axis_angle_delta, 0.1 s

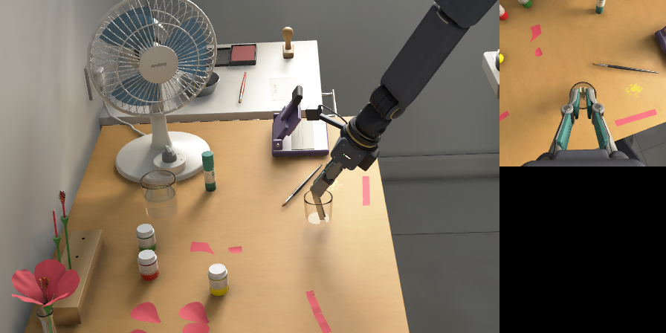R 520 158 89, 52 -17 -84, -31 -95 0, 11. Camera 555 1473 948, 6 -85 -52, -100 -3 -6

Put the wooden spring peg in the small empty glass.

position: 0.0 0.0 0.0; rotation: -0.26 0.96 -0.06 0.3; gripper: 2.8
